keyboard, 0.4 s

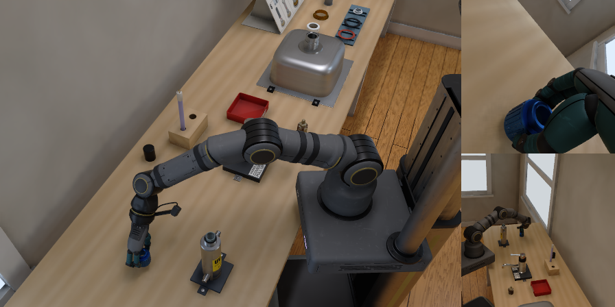R -231 1088 585, 0 100 0, -40 0 -92, 35, tips 13 15 104, 18 63 105, 3 62 105. Base. Camera 1138, 0 75 66, 100 -1 0

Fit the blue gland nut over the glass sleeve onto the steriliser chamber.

> d47 r61 w58 q36 x15
